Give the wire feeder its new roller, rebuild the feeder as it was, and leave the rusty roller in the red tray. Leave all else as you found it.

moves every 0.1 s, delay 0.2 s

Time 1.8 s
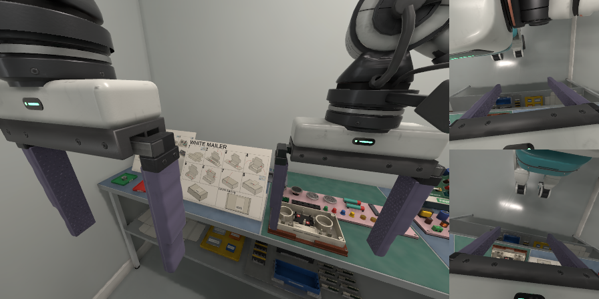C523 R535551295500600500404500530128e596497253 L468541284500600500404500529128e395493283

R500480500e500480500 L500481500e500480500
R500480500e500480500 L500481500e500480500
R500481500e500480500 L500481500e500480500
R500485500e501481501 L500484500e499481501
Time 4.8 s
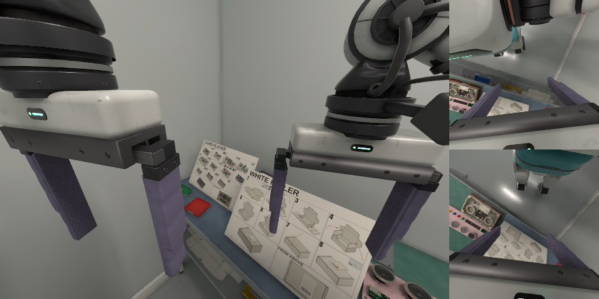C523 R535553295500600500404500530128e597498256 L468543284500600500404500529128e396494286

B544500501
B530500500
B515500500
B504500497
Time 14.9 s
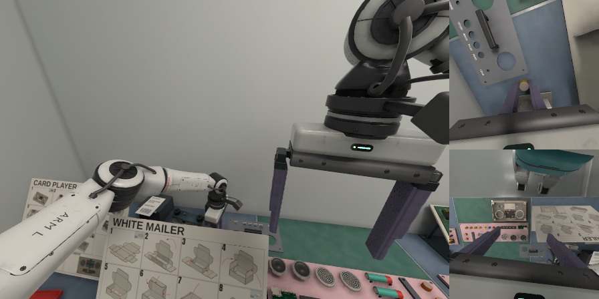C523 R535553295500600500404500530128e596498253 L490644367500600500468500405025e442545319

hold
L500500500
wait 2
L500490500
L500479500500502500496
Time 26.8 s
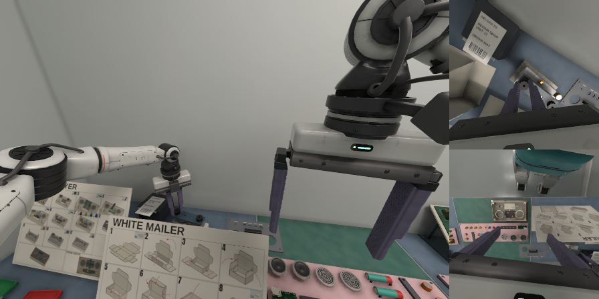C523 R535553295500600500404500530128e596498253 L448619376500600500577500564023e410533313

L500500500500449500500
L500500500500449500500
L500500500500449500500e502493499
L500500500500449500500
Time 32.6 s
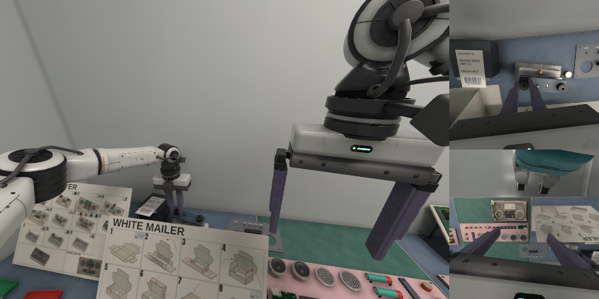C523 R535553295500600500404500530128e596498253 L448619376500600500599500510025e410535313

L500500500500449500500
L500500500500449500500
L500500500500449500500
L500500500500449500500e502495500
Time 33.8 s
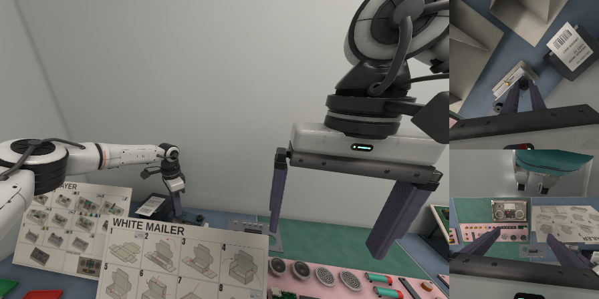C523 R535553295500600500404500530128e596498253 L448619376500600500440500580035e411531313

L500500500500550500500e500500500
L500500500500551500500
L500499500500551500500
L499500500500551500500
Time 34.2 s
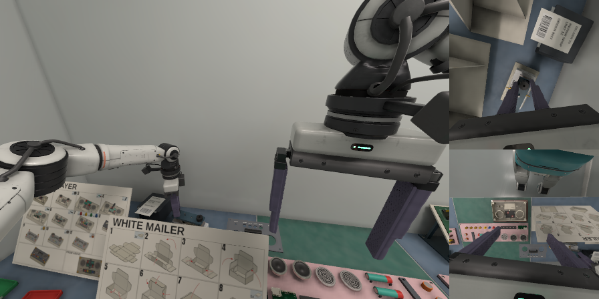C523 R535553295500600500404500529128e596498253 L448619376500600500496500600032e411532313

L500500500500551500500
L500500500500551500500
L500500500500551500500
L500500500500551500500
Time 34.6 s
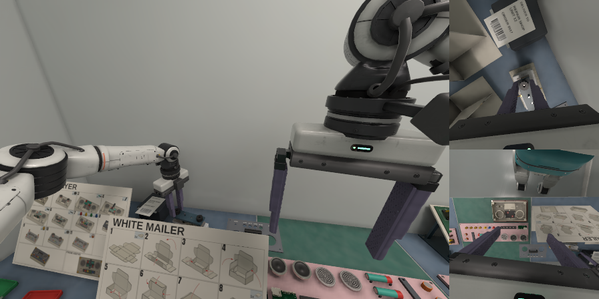C523 R535553295500600500404500530128e596498253 L448619376500600500568500574032e410534313

L500500500500551500500
L500500500501552500500e499499500
L500501500500552500500
L500500500500551500500
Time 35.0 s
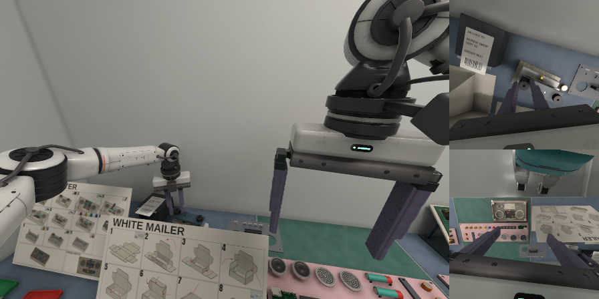C523 R535553295500600500404500530128e596498253 L448619376500600500600500504032e410535313

L500500500500551499500
L500500500500551500500
L500500500500551500500
L500500500500551500500
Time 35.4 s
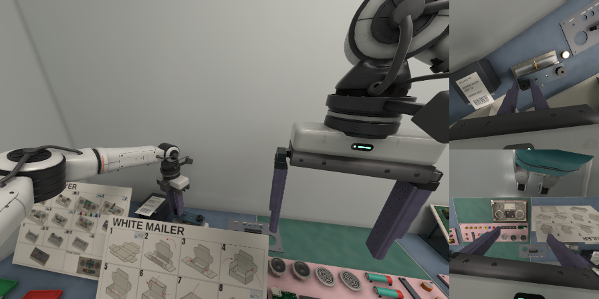C523 R535553295500600500404500530128e596498253 L448619376500600500574500432032e409536313

L500500500500551500500
L500500500500551500500e501500501
L500500500500551500500
L500500500500551500500
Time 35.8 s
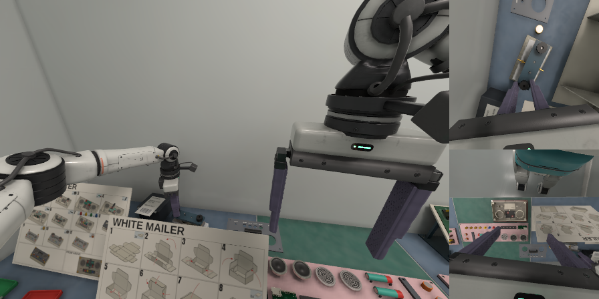C523 R535553295500600500404500530128e596498253 L448619376500600500505500400032e409537313

L500501500500551500500
L500500500500551500500
L500500500500551500500
L500500500500548501468
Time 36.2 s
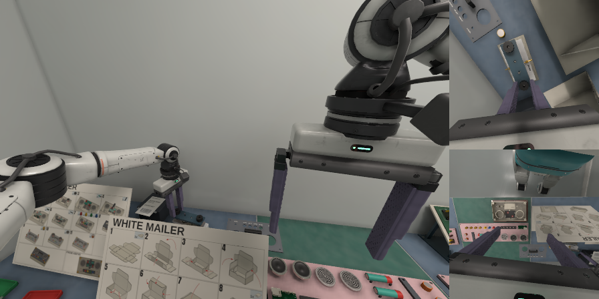C523 R535553295500600500404500530128e596498253 L448619376500600500433500426032e408539313

L500500500500530500500
L500500500500510500500
hold
hold
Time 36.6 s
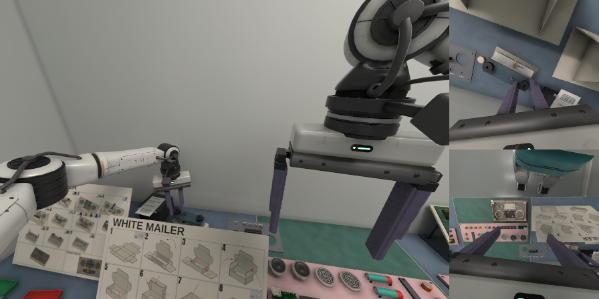C523 R535553295500600500404500530128e596498253 L448619376500600500404500473032e408540313

hold
hold
hold
L500500500500478500500e502495501
L500500500500456500500
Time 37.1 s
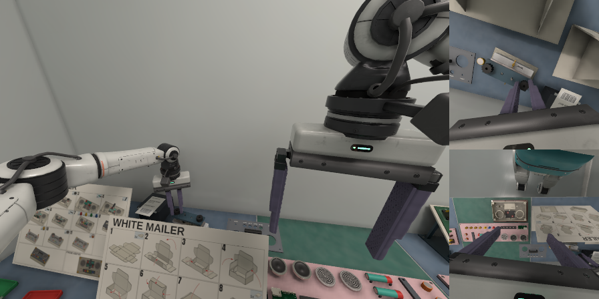C523 R535553295500600500404500530128e596498253 L448619376500600500404500473024e408539313

L500500500500449500500
L500500500500449500500
L500500500500449500500
L500500500500449500500
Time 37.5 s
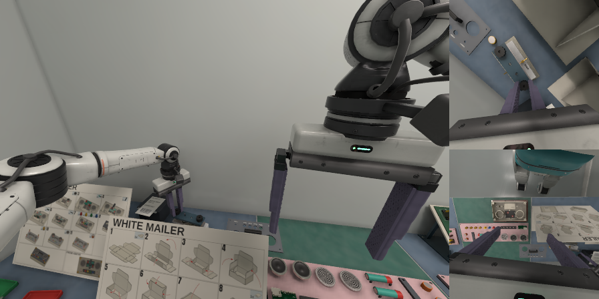C523 R535553295500600500404500530128e596498253 L448619376500600500446500416024e409538313

L500500500500449500500
L500500500500449500500e501496500
L500500500500449500500
L500500500500449500500
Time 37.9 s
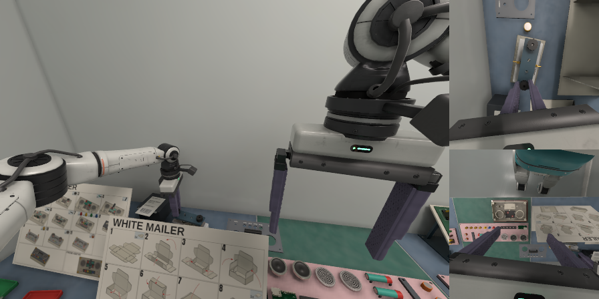C523 R535553295500600500404500530128e596498253 L448619376500600500521500402024e409537313

L500500500500449500500
L500500500500449500500
L500500500500448500500e502494500
L500500500500448500500
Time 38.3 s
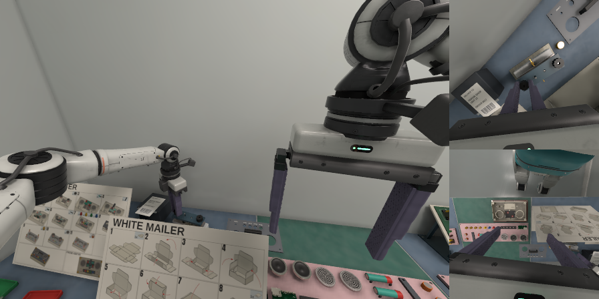C523 R535553295500600500404500530128e596498253 L448619376500600500583500445024e409537313

L500500500500449500500
L500500500500449500500
L500500500500449500500
L500500500500449500500
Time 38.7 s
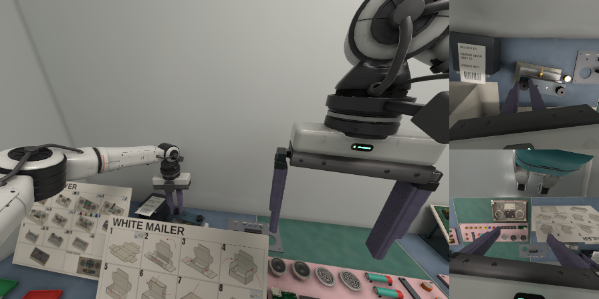C523 R535553295500600500404500530128e596498253 L448619376500600500598500520024e410534313

L500500500500449500500
L500500500500449500500
L500500500500449500500e502494500
L500500500500449500500
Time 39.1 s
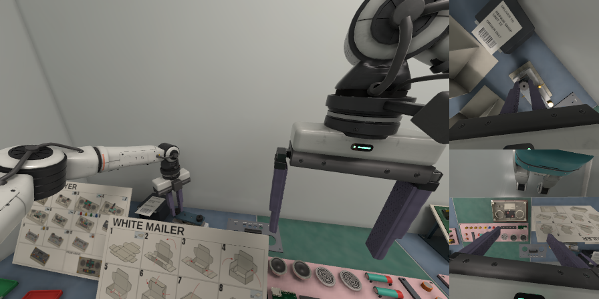C523 R535553295500600500404500530128e596498253 L448619376500600500555500583024e410534313

L500500500500448500500
L500500500500448500500
L500500500500449500500
L500500500500453500510
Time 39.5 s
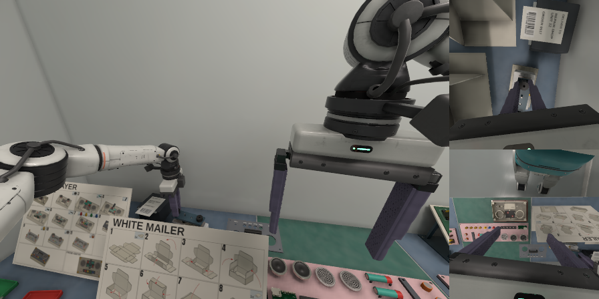C523 R535553295500600500404500530128e596498253 L448619376500600500480500598024e411532313

L500500500500470500508
L500500500500493500500
L500500500500520500500
L500500500500541500500e499500499
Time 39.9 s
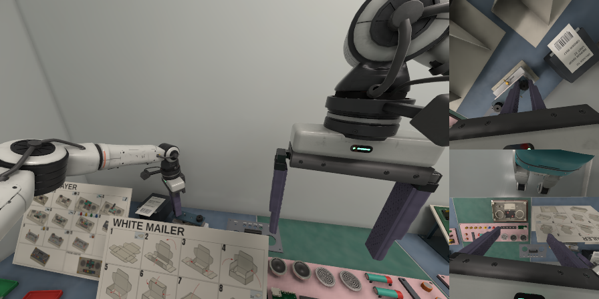C523 R535553295500600500404500530128e596498253 L448619376500600500440500580024e411531313

L500500500500550500500
L500500500500551500500
L500500500500551500500
L500500500500551500500
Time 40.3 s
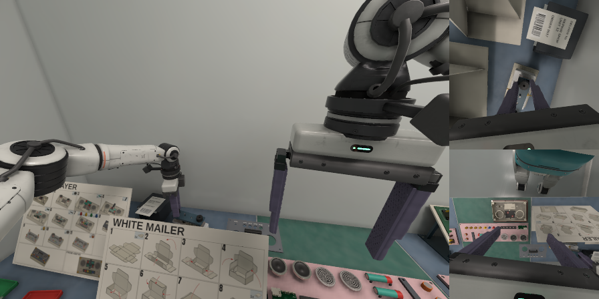C523 R535553295500600500404500530128e596498253 L448619376500600500505500600032e411532313

L500500500500551500500
L500500500500551500500
L500500500500551500500
L500500500500551500500e499500499
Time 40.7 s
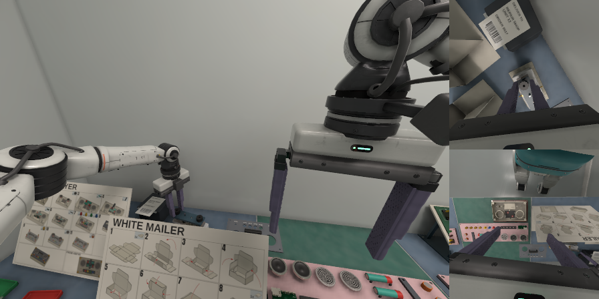C523 R535553295500600500404500530128e596498253 L448619376500600500574500567032e410534313

L500500501501551500500
L500500501501552500500
L500500500500551500500
L500500499499551500500
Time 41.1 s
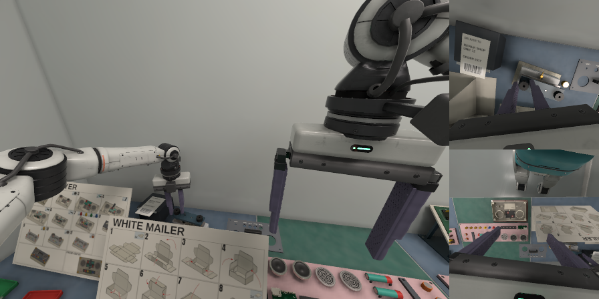C523 R535553295500600500404500530128e596498253 L448619376500600501600500495032e409535313

L500500500500551500500
L500500500500551500500
L500500500500551500500e499500499
L500500500500551500500
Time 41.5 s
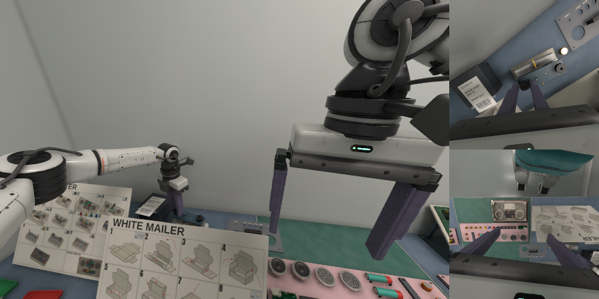C523 R535553295500600500404500530128e596498253 L448619376500600500567500426032e409537313

L500500500500551500500
L500500500500551500500
L500500500500551500500
L500500500500551500500
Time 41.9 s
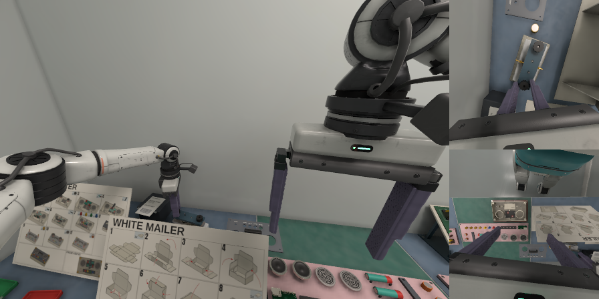C523 R535553295500600500404500530128e596498253 L448619376500600500496500400032e409538313

L500500500500551500500e501500501
L500500500500551500500
L500500500500551500500
L500500500500548501468
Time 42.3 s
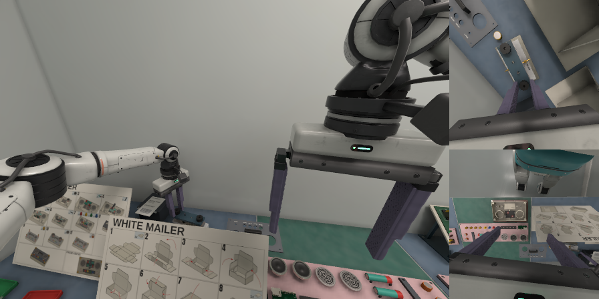C523 R535553295500600500404500530128e596498253 L448619376500600500427501432032e408538313

L499500500500529501500
L500500500500510500500
hold
hold
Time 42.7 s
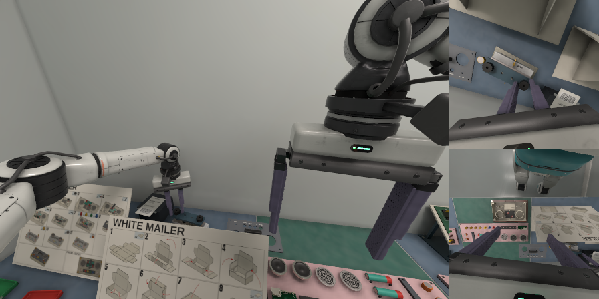C523 R535553295500600500404500530128e596498253 L448619376500600500404500472031e408539313

hold
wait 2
L500500500500478500500
L500499500500457500500
L500498500500450500500e501495500
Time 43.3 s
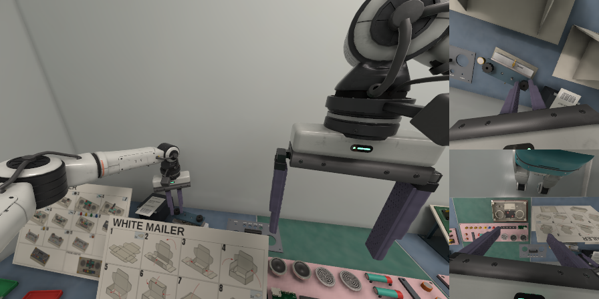C523 R535553295500600500404500530128e596498253 L448619376500600500409500459024e408539313

L500498500500449500500
L500497500500449500500
L500497500500450500500
L500497500500450500500
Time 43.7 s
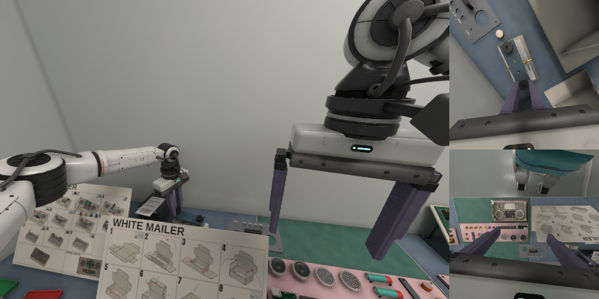C523 R535553295500600500404500530128e596498253 L448619376500600500463500407024e409538313

L500497500500449500500e501493499
L500497500500449500500
L500497500500449500500
L500497500500449500500
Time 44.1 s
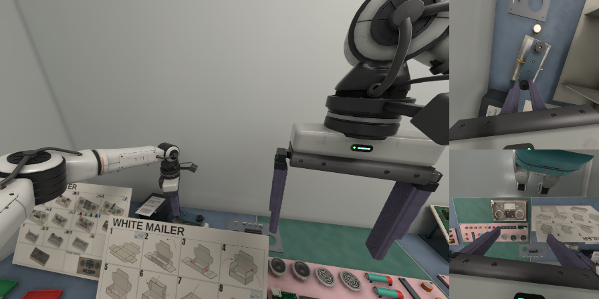C523 R535553295500600500404500530128e596498253 L448618376500600500538500408024e409536313

L500497500500450500500
L500497500500450500500
L500497500500449500500
L500497500500449500500
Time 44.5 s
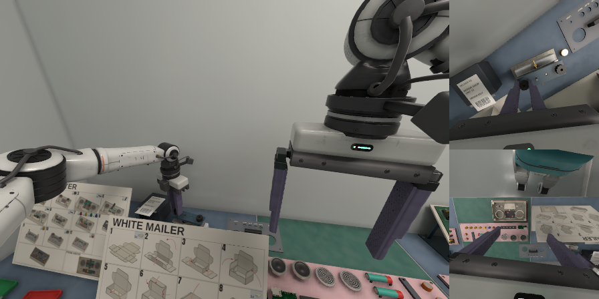C523 R535553295500600500404500530128e596498253 L448618375500600500592500461024e409536313

L500497500500449500500
L500497500500449500500e502493500
L500497500500450500500
L500497500500450500500
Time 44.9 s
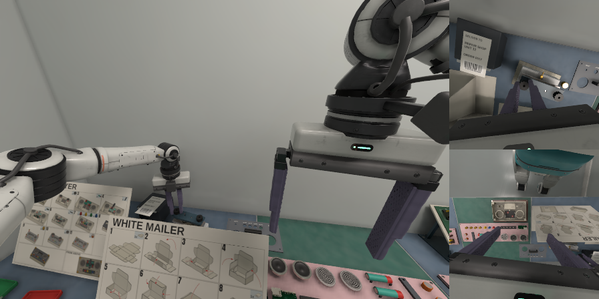C523 R535553295500600500404500529128e596498253 L448619375500600500593500537024e410534313

L500497500500449500500
L500497500501449500500
L500497500500449500500
L500497500500449500500
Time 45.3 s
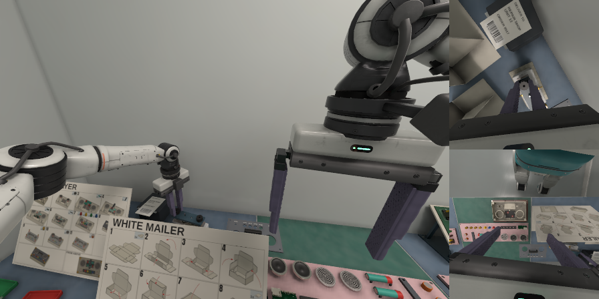C523 R535553295500600500404500530128e596498253 L448619375500600500541500591024e410533313

L500497500500450500500e503493500
L500497500500450500500
L500500499500453501500
L500501499500471500500
